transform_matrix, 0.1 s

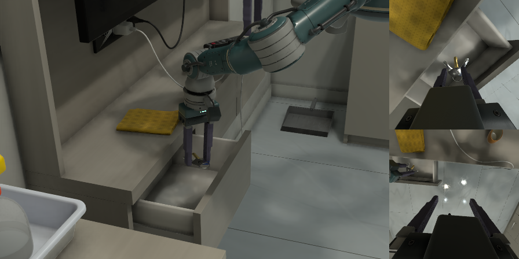R 295 17 349, 0 0 -100, 0 -100 0, 80. L 348 273 112, 6 -2 -100, -68 -73 -3, 36. Camera -57 1306 762, 33 -82 -46, -93 -35 -3
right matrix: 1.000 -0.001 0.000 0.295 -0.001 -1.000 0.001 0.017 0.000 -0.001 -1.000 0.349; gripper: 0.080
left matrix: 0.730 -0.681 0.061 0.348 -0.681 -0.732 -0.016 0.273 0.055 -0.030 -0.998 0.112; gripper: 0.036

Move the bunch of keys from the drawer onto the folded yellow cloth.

right matrix: 1.000 -0.001 0.000 0.295 -0.001 -1.000 0.000 0.017 0.000 0.000 -1.000 0.349
left matrix: 0.751 -0.654 0.088 0.359 -0.653 -0.756 -0.049 0.268 0.099 -0.020 -0.995 0.173; gripper: 0.026
